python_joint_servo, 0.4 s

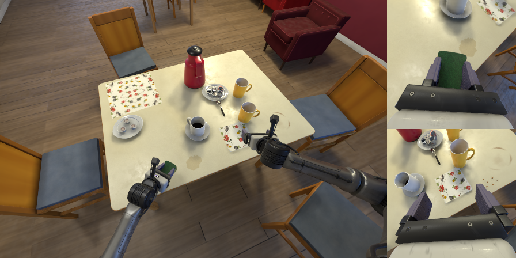R joints 3 63 -30 126 1 -70 -102, 447 -397 968, 73 -30 -61, -38 -93 0, 94. L joints 11 17 -41 100 -151 43 -11, 474 9 849, 53 -61 -59, -76 -65 0, 43. Torso joints 437. Base. Head -21 59. Camera 224 -24 1571, 49 -19 -85, -36 -93 0
right.servo_j([0.047, 1.094, -0.527, 2.204, 0.024, -1.228, -1.772])
right.gripper.move(0.094)
left.servo_j([0.191, 0.299, -0.711, 1.739, -2.641, 0.747, -0.184])
left.gripper.move(0.043)
torso.move(0.437)
base.move(0.000, 0.000, 0.000)
head.move(-0.366, 1.023)

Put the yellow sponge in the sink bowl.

right.servo_j([0.045, 1.097, -0.526, 2.204, 0.024, -1.228, -1.771])
left.servo_j([-0.116, 0.290, -0.452, 2.043, -2.864, 0.867, -0.077])
left.gripper.move(0.040)
